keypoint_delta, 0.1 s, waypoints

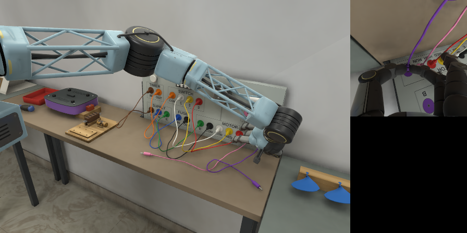R 338 538 820, 8 72 69, -82 -35 45, 5, tips 0 -16 158, 30 90 178, 0 11 161, -30 89 178. Camera 601, 1 45 89, 100 -2 0

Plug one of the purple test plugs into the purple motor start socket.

R500496512503500500511503497t500510494i500503499m500483490r500504498
